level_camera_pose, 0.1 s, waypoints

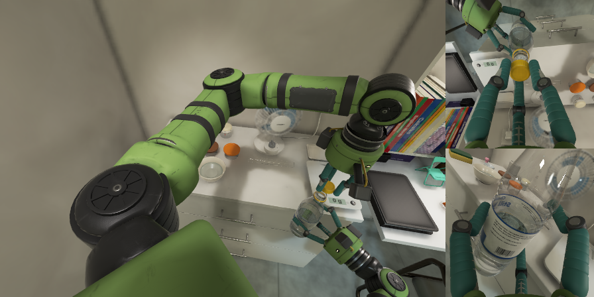R 254 550 280, -56 0 83, 41 -86 29, 83. L 252 386 262, 0 100 0, -98 0 -20, 30. Camera 663, 0 71 71, 100 0 0
R564637320444500583541414529083 L563596315500600500402500480030

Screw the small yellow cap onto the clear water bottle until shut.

R563637320444500583542414528075 L563601315501600500402501481021
